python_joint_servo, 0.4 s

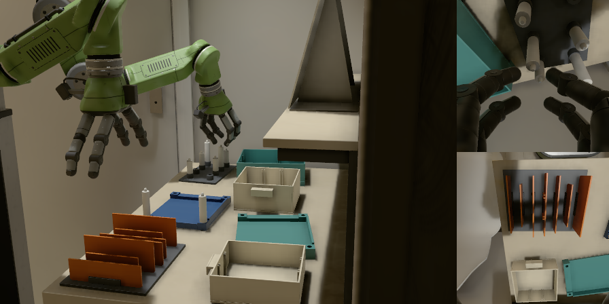R joints 8 -37 70 82 116 153 18, 391 -240 205, 0 0 -100, 0 100 0, 126, tips 18 -101 127, 18 102 129, -18 102 129, -18 -102 129. L joints 23 -9 17 97 130 111 97, 424 414 103, 13 33 -94, -93 37 0, 25, tips 18 21 146, 18 -21 147, -18 -21 146, -18 21 146. Torso joints 812. Base. Camera 794 -1053 447, -23 94 -25, 97 23 -2
right.servo_j([0.138, -0.644, 1.218, 1.428, 2.018, 2.671, 0.310])
right.gripper.move(0.126)
right.move_thumb(0.018, -0.101, 0.127)
right.move_index(0.018, 0.102, 0.129)
right.move_middle(-0.018, 0.102, 0.129)
right.move_ring(-0.018, -0.102, 0.129)
left.servo_j([0.408, -0.149, 0.295, 1.698, 2.263, 1.935, 1.693])
left.gripper.move(0.025)
left.move_thumb(0.018, 0.021, 0.146)
left.move_index(0.018, -0.021, 0.147)
left.move_middle(-0.018, -0.021, 0.146)
left.move_ring(-0.018, 0.021, 0.146)
torso.move(0.812)
base.move(0.000, 0.000, 0.000)

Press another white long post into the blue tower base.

right.move_thumb(0.018, -0.102, 0.126)
right.move_index(0.018, 0.102, 0.128)
right.move_middle(-0.018, 0.102, 0.128)
right.move_ring(-0.018, -0.102, 0.128)
left.servo_j([0.408, -0.135, 0.247, 1.660, 2.313, 1.833, 1.763])
left.gripper.move(0.010)
left.move_thumb(0.018, 0.014, 0.146)
left.move_index(0.018, -0.011, 0.147)
left.move_middle(-0.018, -0.013, 0.147)
left.move_ring(-0.018, 0.013, 0.147)
